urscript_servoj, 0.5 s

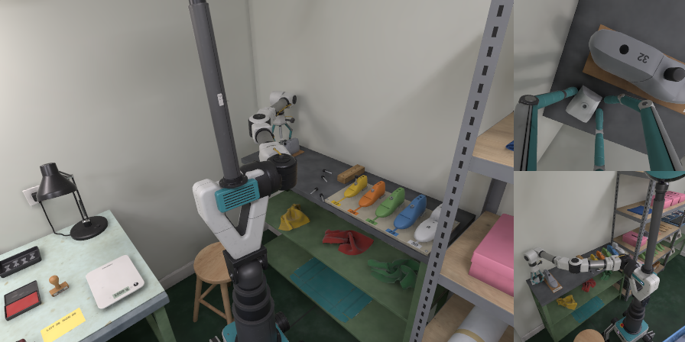R joints 102 14 89 47 86 92 27, 692 -595 2, 0 -2 -100, -3 100 -2, 46, tips 0 -56 200, 15 9 199, -13 8 199. Torso joints 239. Base. Camera -764 304 813, 78 -39 -49, -49 -87 -9
servoj([1.7885, 0.2383, 1.5566, 0.8225, 1.5082, 1.5981, 0.4766])
rq_move(188)
set_thumb([0.000, -0.056, 0.200])
set_index([0.015, 0.009, 0.199])
set_middle([-0.013, 0.008, 0.199])
set_torso([0.239])
set_base([0.000, 0.000, 0.0000])

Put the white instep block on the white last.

rq_move(224)
set_thumb([0.000, -0.047, 0.199])
set_index([0.009, 0.005, 0.200])
set_middle([-0.006, 0.003, 0.199])
set_base([0.000, 0.000, 0.0001])
